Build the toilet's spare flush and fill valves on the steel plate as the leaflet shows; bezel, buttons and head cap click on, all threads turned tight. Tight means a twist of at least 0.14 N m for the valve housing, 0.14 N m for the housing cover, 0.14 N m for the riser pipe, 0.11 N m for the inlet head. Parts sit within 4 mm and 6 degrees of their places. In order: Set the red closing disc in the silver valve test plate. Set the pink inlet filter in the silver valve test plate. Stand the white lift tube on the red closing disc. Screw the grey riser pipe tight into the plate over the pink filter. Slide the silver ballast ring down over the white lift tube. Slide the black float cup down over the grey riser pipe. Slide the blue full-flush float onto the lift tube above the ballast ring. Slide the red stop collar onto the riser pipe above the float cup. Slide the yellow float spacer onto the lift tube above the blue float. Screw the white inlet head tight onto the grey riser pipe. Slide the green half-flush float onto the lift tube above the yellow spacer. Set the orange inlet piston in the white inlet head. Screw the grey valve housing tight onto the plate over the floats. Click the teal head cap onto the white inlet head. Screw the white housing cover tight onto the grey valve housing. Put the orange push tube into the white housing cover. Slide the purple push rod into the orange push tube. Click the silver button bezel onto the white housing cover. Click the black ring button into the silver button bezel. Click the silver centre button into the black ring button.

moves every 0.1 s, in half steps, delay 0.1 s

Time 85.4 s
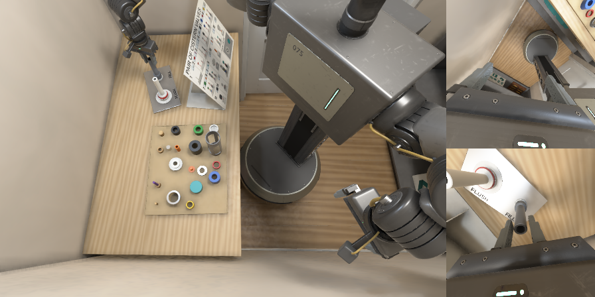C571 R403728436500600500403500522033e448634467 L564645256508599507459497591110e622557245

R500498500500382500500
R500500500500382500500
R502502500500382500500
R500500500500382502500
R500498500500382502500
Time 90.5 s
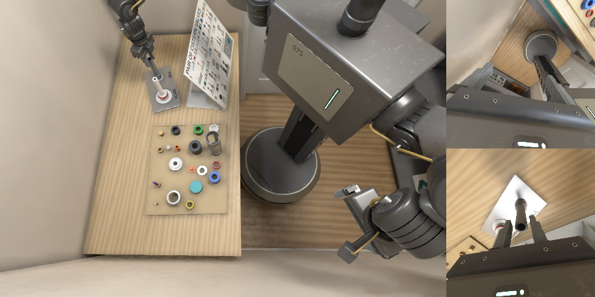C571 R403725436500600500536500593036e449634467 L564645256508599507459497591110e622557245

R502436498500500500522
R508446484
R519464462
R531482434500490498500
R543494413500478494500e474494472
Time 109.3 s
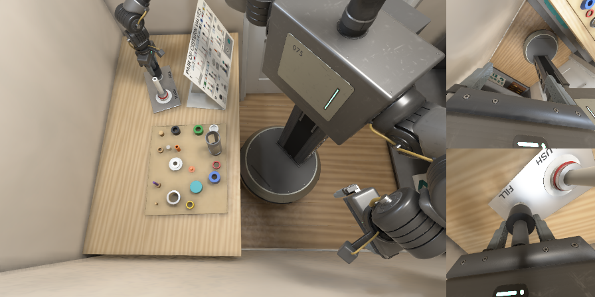C571 R403740437500600500484500401055e445633462 L564645256508599507459497591110e622557245

hold
hold
hold
R500480500
R500458500
R500426500
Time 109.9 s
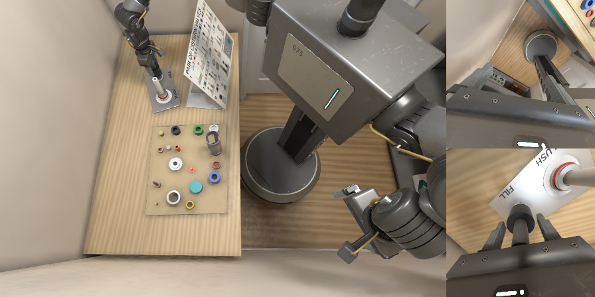C571 R403738437500600500484500401066e445633463 L564645256508599507459497591110e622557245

R502402498500500500496
R504392490
R506396476
R513410448
R523434422
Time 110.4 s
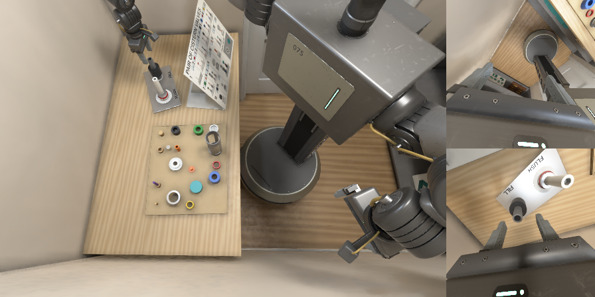C571 R404713433499600500484499401062e450628469 L564645256508599507459497591110e621557245

R531458400
R536478392e465470451
R540492391e461468443
R542500393e461466437
R546508395e461472431
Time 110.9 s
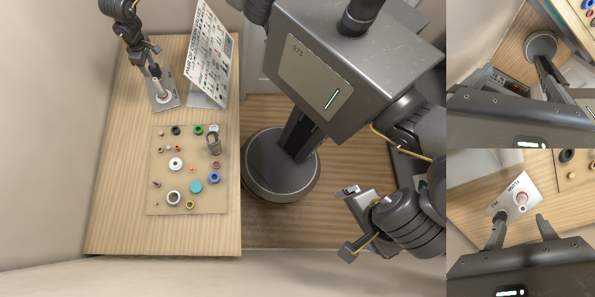C571 R412705407499600500484500401062e443622459 L564645256508599507459497591110e621557245

R546512395e461480425
R547518397e461490417
R549522397e463494411
R551524399
R551526401
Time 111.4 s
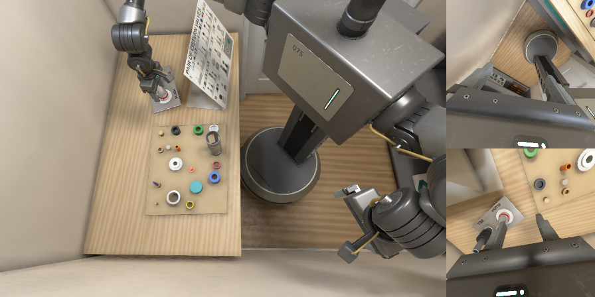C571 R425709380500600501484501401062e432618438 L564645256508599507459497591110e622557245

R553528401
R555530403
R555530407
R555532407e494516392
R557534407e502518386
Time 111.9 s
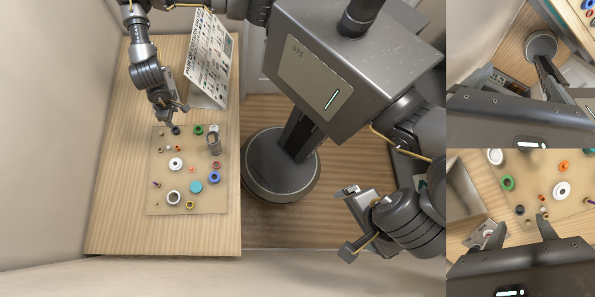C571 R439717355500600501484501401062e427621411 L564645256508599507459497591110e622558245

R557534409
R561536411
R561536413
R563538413
R565540415
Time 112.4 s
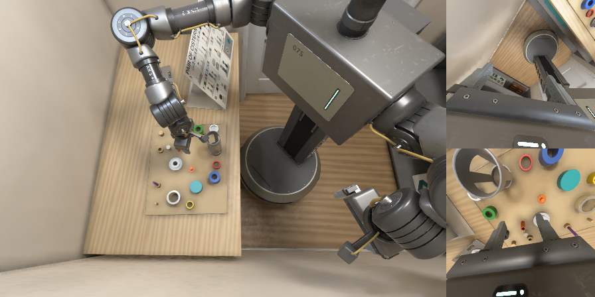C571 R454727331500600501484501401062e429628381 L564645256508599507459497591110e621557245

R567540417e541532403
R565540419e547532407
R563540425e549536417
R557538435e547534431
R543528455
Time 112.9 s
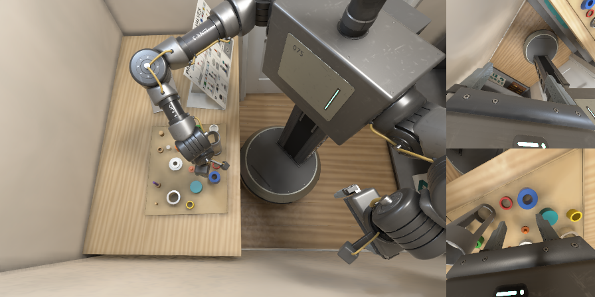C571 R471737310500600501484501401062e441638356 L564645256508599507459497591110e621557245

R526518472
R512510490
hold
hold
hold
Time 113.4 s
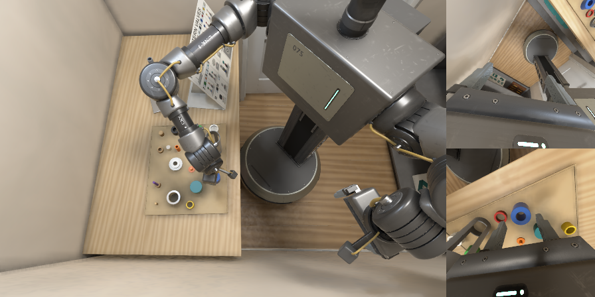C571 R476741305500600500484500401062e446642348 L564645256508599507459497591110e622557245

hold
R498510498
R498522500
R498534500
R500540500
R500534500
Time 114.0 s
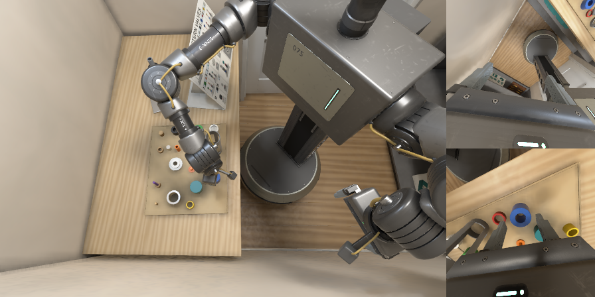C571 R476745305500600500484500401062e447645348 L564645256508599507459497591110e622557245

R500522500
hold
hold
hold
R500500500500500500474
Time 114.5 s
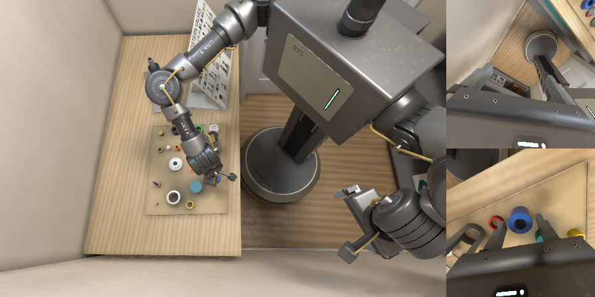C571 R476750305500600500484500401062e448649348 L564645256508599507459497591110e622557245

hold
hold
hold
hold
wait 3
R498482504
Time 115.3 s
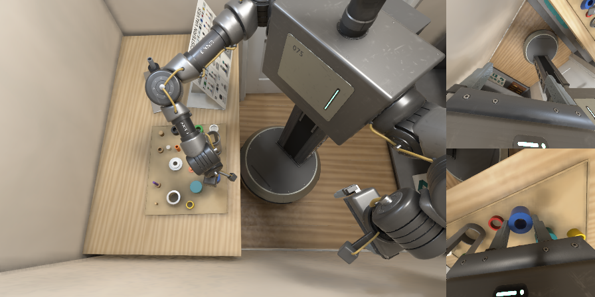C571 R476750305500600500484500401046e448649348 L564645256508599507459497591110e622557245

R490462510
R470442526
R451434545
R437434561e447438571
R431442571
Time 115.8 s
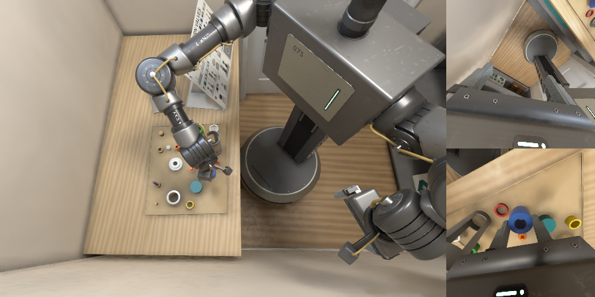C571 R470739310500600500484500401046e442641355 L564645256508599507459497591110e622557245

R431446575
R431450577
R433454579
R435458583
R437460587e477460604
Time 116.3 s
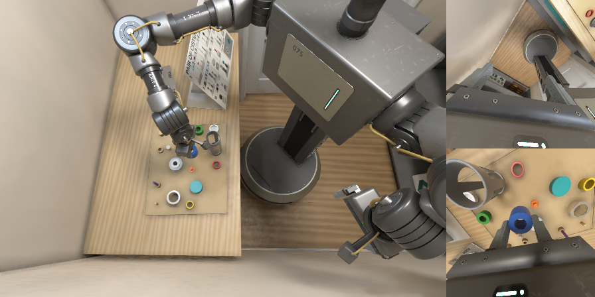C571 R453726329500600500484500401046e430628378 L564645256508599507459497591110e622558245

R439464589
R441464589500500500500
R441468591
R443468591
R447470595
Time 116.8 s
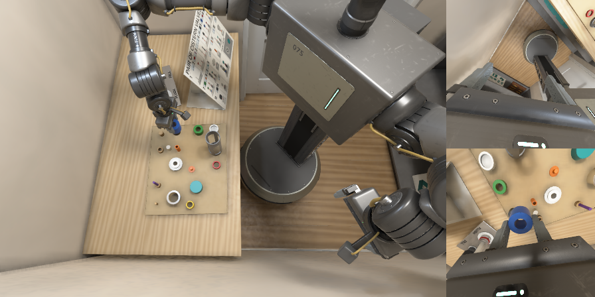C571 R436716353500600500484500401046e426620407 L564645256508599507459497591110e621557244

R449472597e517482602
R451476599e523484598
R453478599
R455480603
R459484603
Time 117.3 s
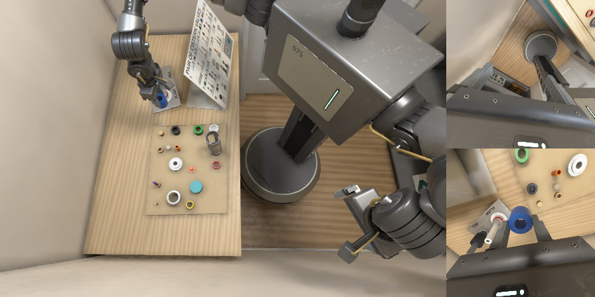C571 R423709378500600500484500401046e431617434 L564645256508599507459497591110e622558245

R460492605
R467504600
R473514588
R483522560
R492522528e508504514
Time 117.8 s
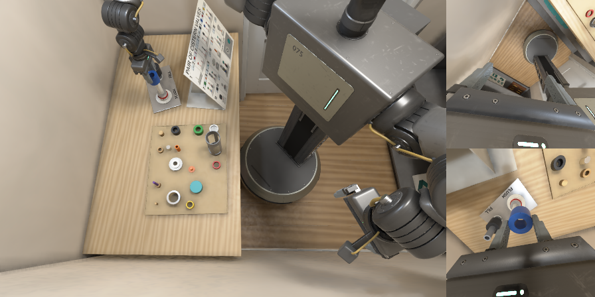C571 R413708404500600499484499401046e440621455 L564645256508599507459497591110e622558245

R498514508
R500504500
hold
hold
hold
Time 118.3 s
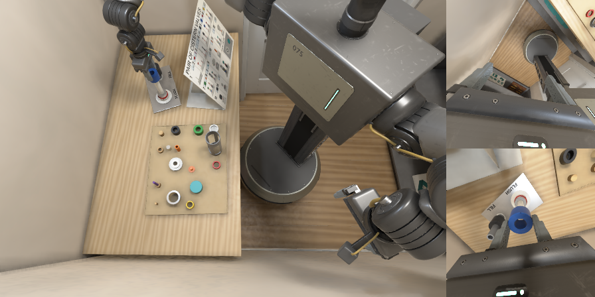C571 R412711408500600500484500401046e441622457 L564645256508599507459497591110e621557245

R498504500
R498508500
R498514500
R500520500
R500536500
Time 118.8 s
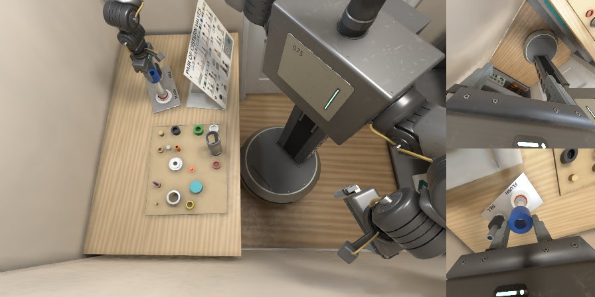C571 R412713408500600500484500401046e441623457 L564645256508599507459497591110e622557245

R500554500
R500570500
R500578500
R500576500
R500566500
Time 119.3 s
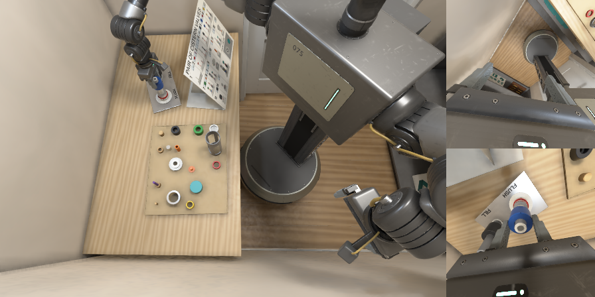C571 R412728408500600500484500401046e439628453 L564645256508599507459497591110e622557245

R502546502
R502528500500500500514
R500512500
hold
hold
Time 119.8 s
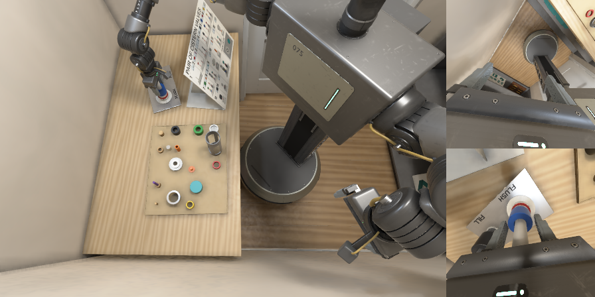C571 R412739408500600500484500401060e437632450 L564645256508599507459497591110e622557245

hold
hold
R500482500
R500460500
R500430498
R502408498
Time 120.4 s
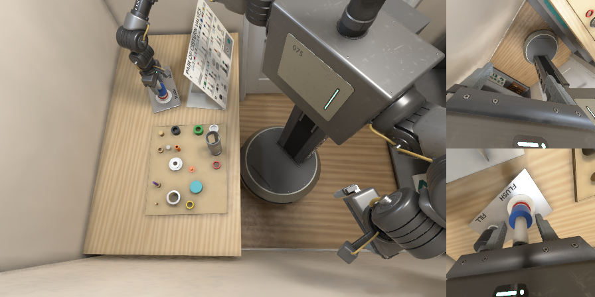C571 R412735408500600500484500401060e438631451 L564645256508599507459497591110e622557245

R502400494500500500500
R502408482500502500490
R503428452500510500500
R505444422500518498500
R513466402502528498500
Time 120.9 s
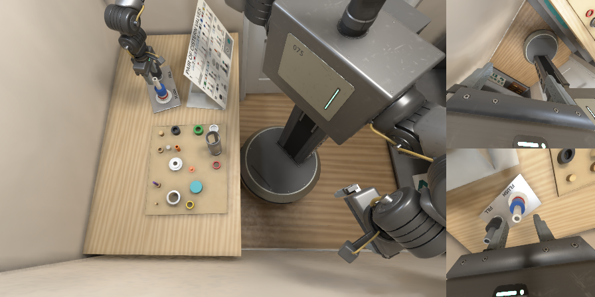C571 R412713404499600499481499402050e439624454 L564645257508599507459497591110e621557245

R522484390500538500500e463470415
R530498392500544500500e465474405
R533504396500548500500e469486406
R541514401500552498500e473502408
R545520403498556500500e479508412
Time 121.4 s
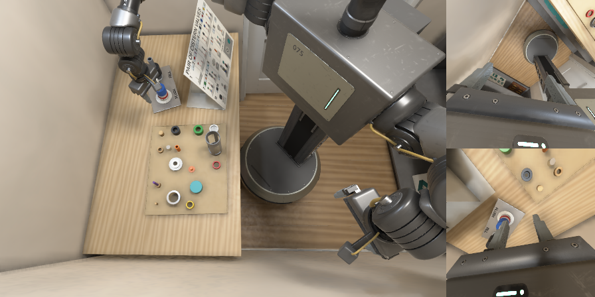C571 R418709377500600500449500414050e430618432 L564645256508599507459497591110e621557244

R549526405498560500500e483512412
R555528407498562500500e487518410
R561530415500562500500e493526406
R565532419500562500500e497528408
R569534423498560500500e503534410
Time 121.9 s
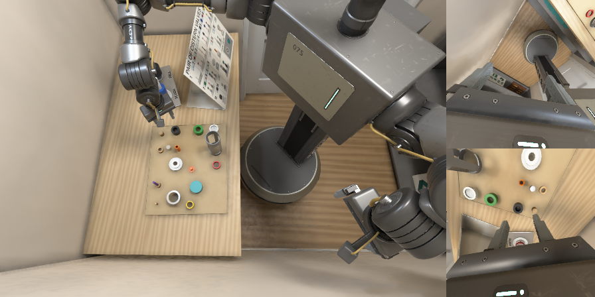C571 R432715353500600500412500452050e426622407 L564645256508599507459497591110e621557244

R571538427498560498500e507534414
R577542431498560498500
R577544437500558500500
R581544441500554500500
R583548445500550500500
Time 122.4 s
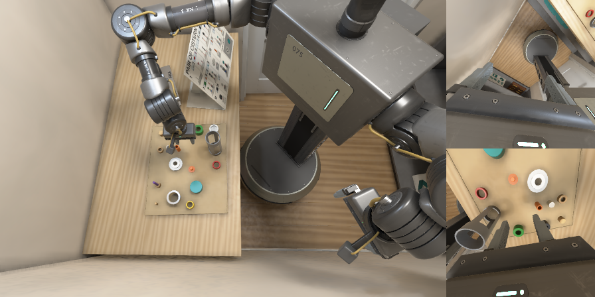C571 R451726334500600500400500504050e429631384 L564645256508599507459497591110e622558245

R585552451498544500500
R583556457498540500500
R576556467498532500500e537552439
R564554475500522500500e535546450
R540546487500510500500e524536470
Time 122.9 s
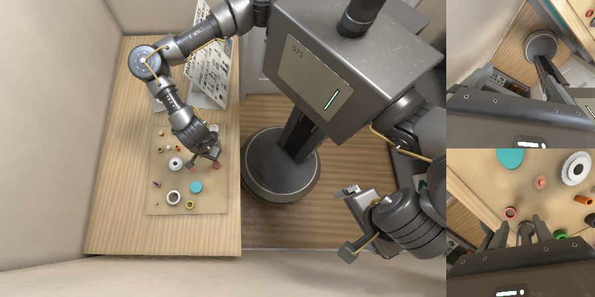C571 R472740322500600500409500541050e437646364 L564645256508599507459497591110e622558245

R520534494
R506516498
R502504500
hold
hold
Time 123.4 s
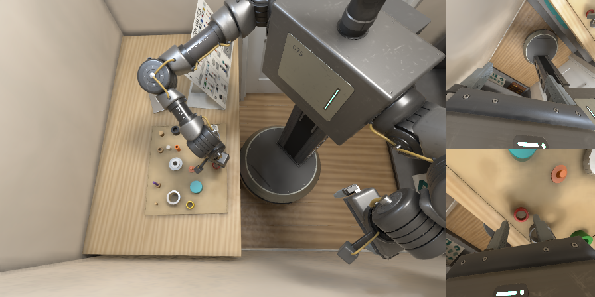C571 R478747320500600500411500545050e441652359 L564645256508599507459497591110e622557245

hold
R498510500
R496524502
R498536502
R498542500
R500534500
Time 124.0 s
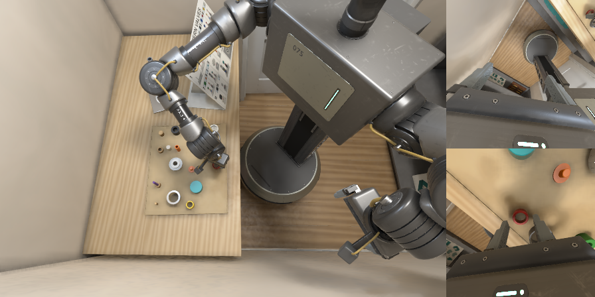C571 R478751320500600500411500545050e442655360 L564645256508599507459497591110e622557245

R500522502
hold
R500502500
hold
R500500500500502500474
hold
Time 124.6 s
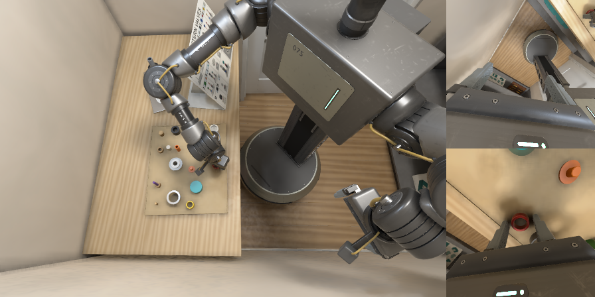C571 R478756320500600500411500545050e443659360 L564645256508599507459497591110e622557245

hold
R500500500
hold
hold
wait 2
R500482500
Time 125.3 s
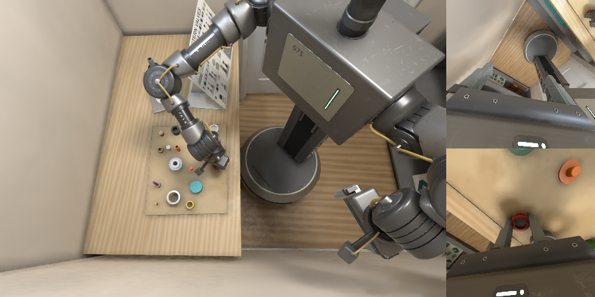C571 R478757320500600500411500546035e443659360 L564645256508599507459497591110e622557245

R500460500
R500432500
R496412504e480434502
R478408514e472420516
R456414525e468408530
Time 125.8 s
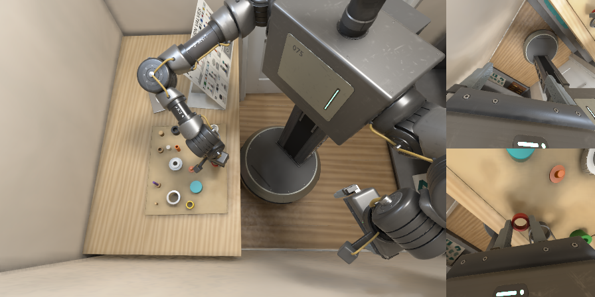C571 R477744320500600499411500546035e440650361 L564645256508599507459497591110e621557245

R435430539e461420557
R421442551e461434577
R417456559500500498500e463452593
R417462563
R419470569
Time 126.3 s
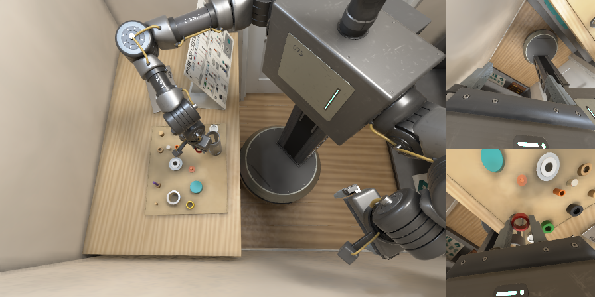C571 R460726330500600499411500546035e431631377 L564645256508599507459497591110e622557245

R421472573
R423478577
R425480579e495480596
R427482585e501480596
R431484587e505484598
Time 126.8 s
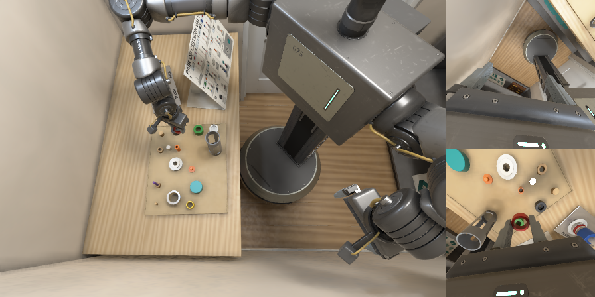C571 R440719350500600499411501546035e426625403 L564645256508599507459497591110e622558245

R435488589e511492592
R437488591e515496590
R443490593e519496588
R445492595
R449496599
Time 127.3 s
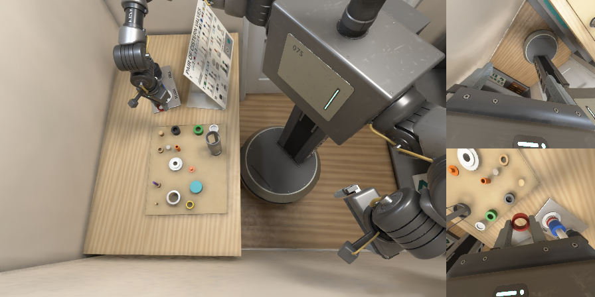C571 R423716373500600499411501546035e429623429 L564645256508599507459497591110e622557245

R453496599
R457498601
R459498603
R462500605
R468502606
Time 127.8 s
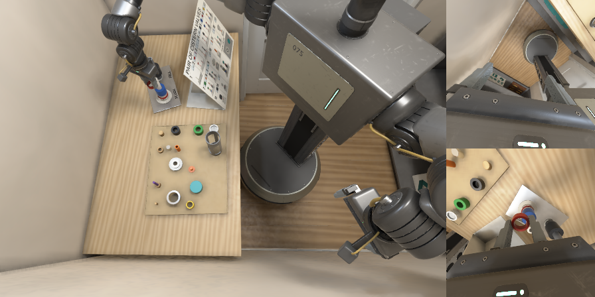C571 R410715400501600499411501546035e437624450 L564645256508599507459497591110e622557245

R474506608e537506555
R478508606
R483512600
R489516590
R495516562
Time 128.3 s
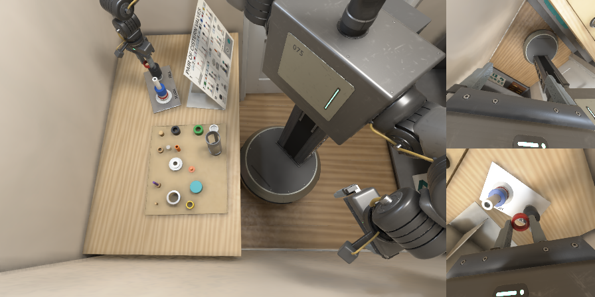C571 R404717428501600499411501546035e447627465 L564645256508599507459497591110e621557244

R497516536
R498508514
hold
hold
hold
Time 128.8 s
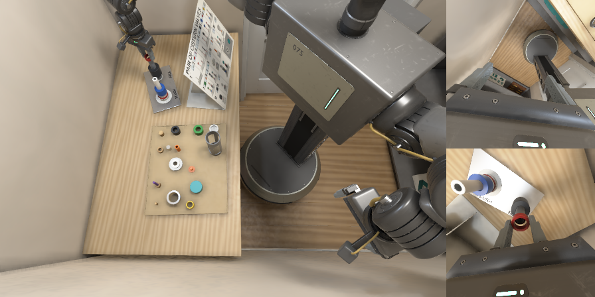C571 R403720437500600500411500546035e450629468 L564645256508599507459497591110e621557244

R502500500
R502502498
R500506498
R500512498
R500518500
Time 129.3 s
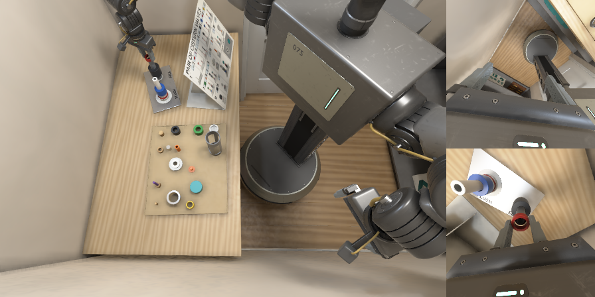C571 R403720437500600500411500546035e449629468 L564645256508599507459497591110e621557244

R500534500
R500558500
R500564500
R500550500
R500528500500500502513
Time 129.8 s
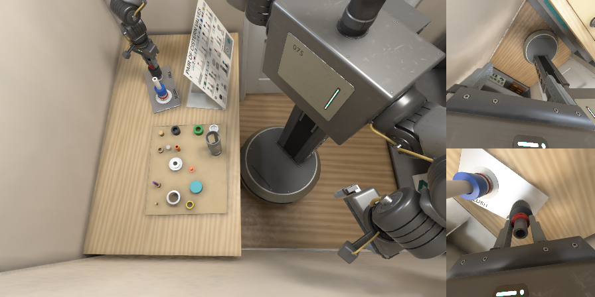C571 R403733437501600500411501546035e447631465 L564645256508599507459497591110e621557244

R502510500
R502500500500500500500
hold
R500500500
hold
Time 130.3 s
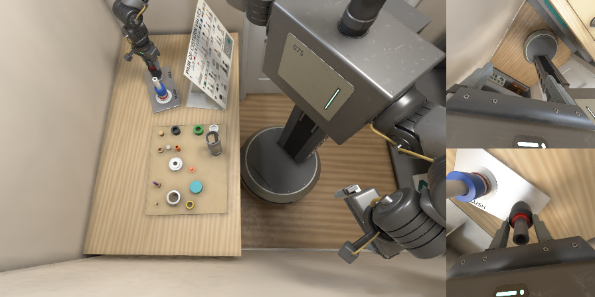C571 R403735437500600500411500546048e446632464 L564645256508599507459497591110e621557244

hold
hold
R500482500
R500460500
R500436500
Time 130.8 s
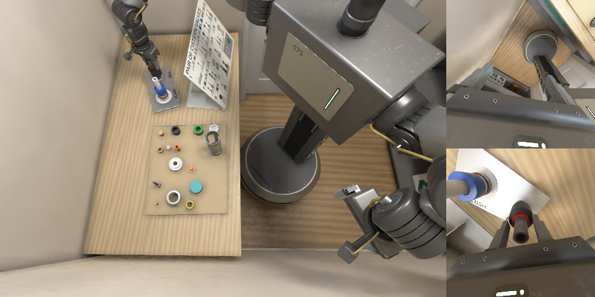C571 R403733437500600500411500546048e447632465 L564645256508599507459497591110e621557244

R502424496
R508430480
R515448456500498500497
R521468426
R527482404500494498500
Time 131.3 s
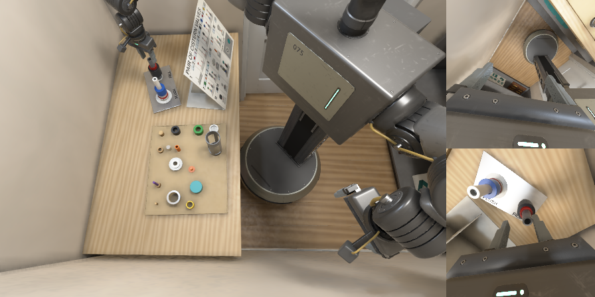C571 R405717431499600500411500545045e449629468 L564645256508599507459497591110e621557244

R532494392500490498500e463484449
R534500392500490498500e459482439
R532504392500488500500e457486433
R532506394500486500500e459494431
R534510394498484500500e461494423
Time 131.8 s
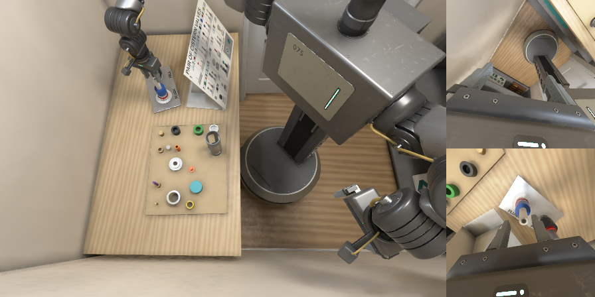C571 R413716403500600500407500537045e440625455 L564645256508599507459497591110e621557244

R534512392498484500500
R532514392500484498500
R531516394500484498500
R531516394498482500500
R533516394498482500500e479506398
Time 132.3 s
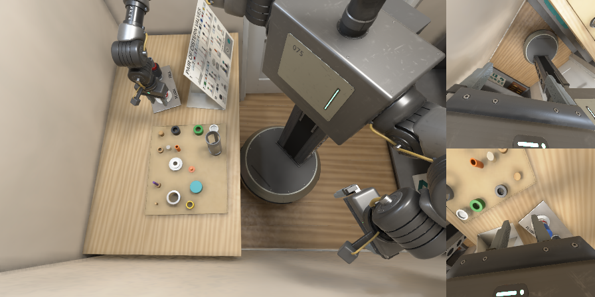C571 R421719375500600500403500523045e430625432 L564645256508599507459497591110e621557245

R533516394500482500500e484506392
R531518396500480500500e490510394
R532520394498480500500e498510394
R531520394498482500500
R531520396500482500500
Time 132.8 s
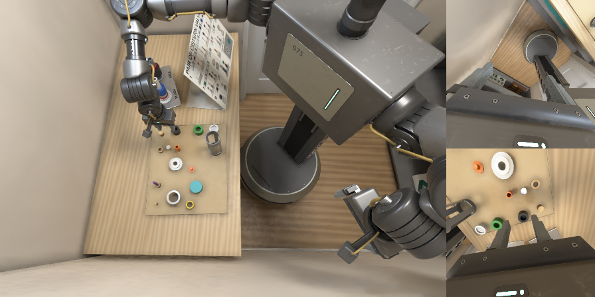C571 R430724347500600500400500506045e426627404 L564645256508599507459497591110e622557245

R531520396500482500500
R532522394500482500500
R531524396500482500500
R531524396498484502500
R531526396498486502500e543518399
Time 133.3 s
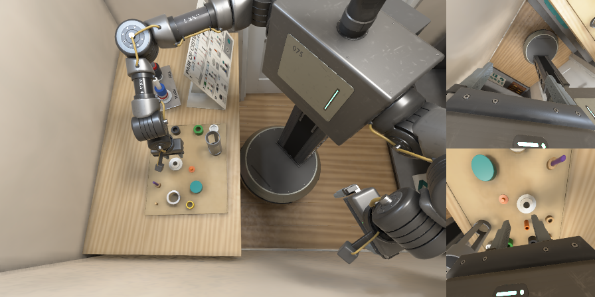C571 R438730320501600501401501490045e431632375 L564645256508599507459497591110e622558245

R531526396498486500500e551516399
R531528396500486500500
R531530398500488502500
R531532400498490502500
R527534406498492500500
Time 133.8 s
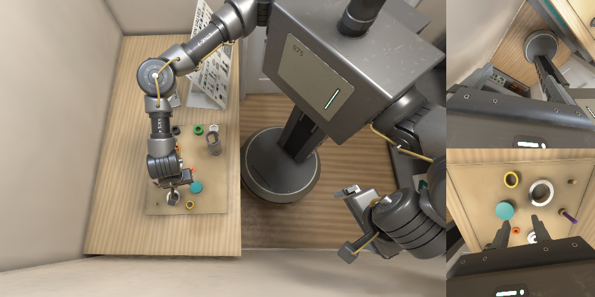C571 R446738292500600500402500478045e446638349 L564645256508599507459497591110e621557245

R523532420500494500500
R517528444
R508522468
R500512488498500502500
hold
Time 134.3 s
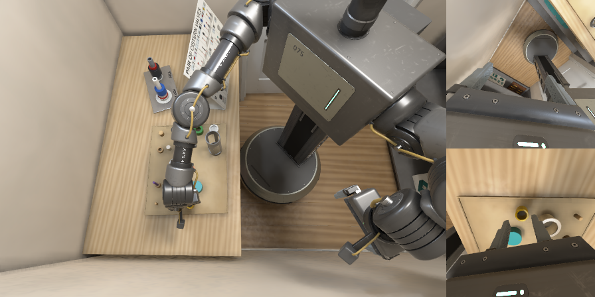C571 R452745277501600501403501474045e467648330 L564645256508599507459497591110e621557245

hold
hold
hold
R498512498
R496526500
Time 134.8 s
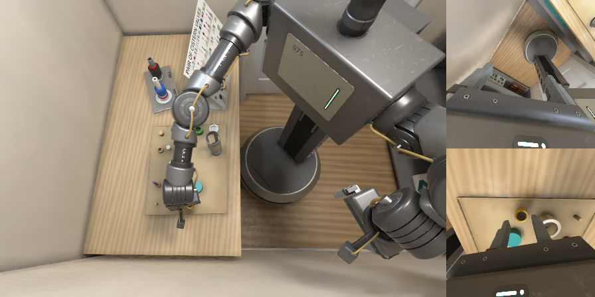C571 R451745277500600500403500474045e467648330 L564645256508599507459497591110e621557245

R498538500
R498544500
R500536500
R500522500e518520496
R500510500e506508498
